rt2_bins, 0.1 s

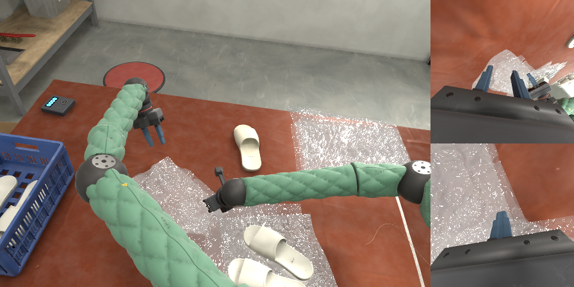R 651 432 17, 37 35 -86, 68 -73 0, 0. L 825 671 99, -35 -40 -85, 0 -91 42, 40. Camera -11 397 1004, 69 4 -72, 13 -99 7

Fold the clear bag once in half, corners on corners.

0 128 128 128 128 128 128 254 127 130 128 138 141 154 162
